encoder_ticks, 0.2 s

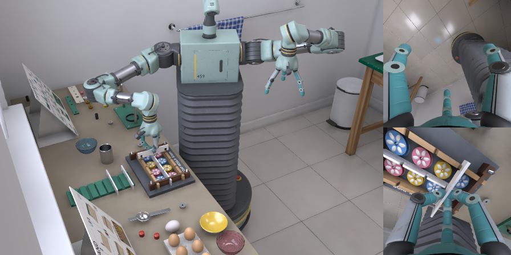R joints 70 59 -74 126 -138 113 3, 397 -271 83, 3 2 -100, -91 -42 -4, 1, tips 0 -11 146, 6 4 144, -5 4 146. L joints 125 58 -89 118 -111 138 -58, 358 289 354, 0 0 -100, 34 -94 0, 142, tips 0 82 147, 71 -41 147, -71 -41 147. Torso joints 326. Base. Camera 1874 -145 1200, -83 3 -56, 4 100 -1
2841,2720,1202,3483,476,3335,2082,1,0,-11,146,6,4,144,-5,4,146,3465,2713,1037,3388,785,3614,1389,142,0,82,147,71,-41,147,-71,-41,147,326,0,0,2048

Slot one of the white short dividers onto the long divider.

2831,2725,1203,3486,474,3322,2081,12,0,7,135,-14,-8,129,16,-10,128,3465,2713,1037,3388,785,3614,1390,142,0,82,147,71,-41,147,-71,-41,147,326,0,0,2048
